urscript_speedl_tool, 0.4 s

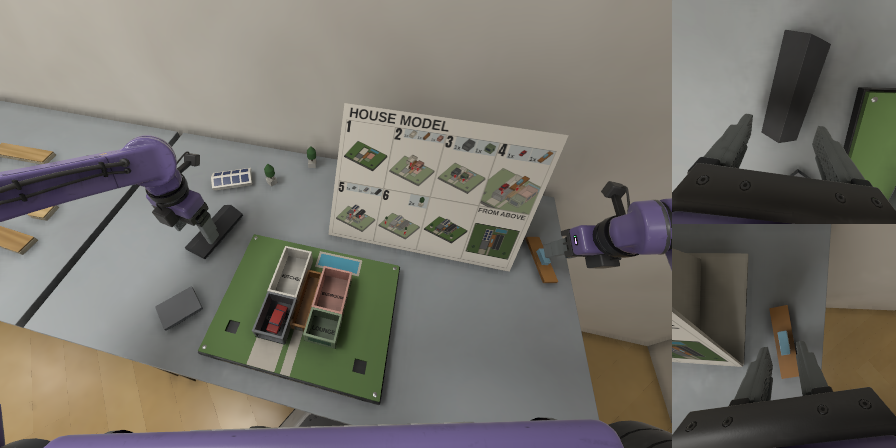R 469 561 325, 0 94 35, 100 0 -2, 32. L -312 570 384, 0 100 1, 92 1 -39, 76. Base. Head -1 55. Camera 1434, 0 82 57, 100 0 0

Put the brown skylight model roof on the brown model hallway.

speedl(in_tool([-0.001, 0.001, 0.001, 0.00, 0.00, 0.00]), a=5) # right
rq_move(168) # right
speedl(in_tool([0.004, 0.000, 0.003, 0.00, -0.01, 0.08]), a=5) # left
rq_move(48) # left
set_base([0.000, 0.000, 0.000])
set_head([0.00, 0.00])
